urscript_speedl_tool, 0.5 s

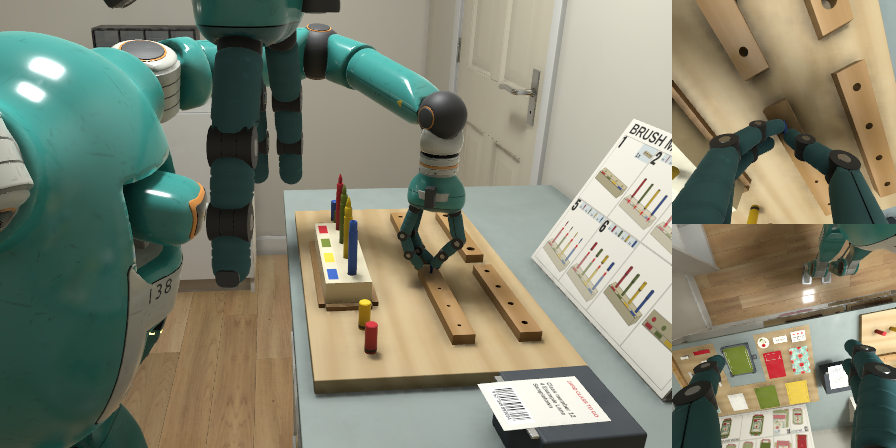R -44 120 336, 0 100 0, 4 0 100, 126, tips 0 -75 146, 12 74 147, -12 74 147. L 161 428 918, 0 100 0, 91 0 -42, 4, tips 0 8 144, 12 -7 145, -12 -18 147. Base. Camera 493, 1 37 93, 100 -1 0

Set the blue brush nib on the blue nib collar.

speedl(in_tool([0.000, 0.000, 0.000, 0.00, 0.00, 0.00]), a=5) # right
rq_move(0) # right
set_thumb([0.000, 0.000, 0.000]) # right
set_index([0.000, 0.000, 0.000]) # right
set_middle([0.000, 0.000, 0.000]) # right
speedl(in_tool([-0.057, -0.048, -0.125, 0.00, 0.00, 0.00]), a=5) # left
rq_move(254) # left
set_thumb([0.000, 0.000, 0.000]) # left
set_index([0.000, 0.000, 0.000]) # left
set_middle([0.000, 0.000, 0.000]) # left
set_base([0.000, 0.000, 0.000])
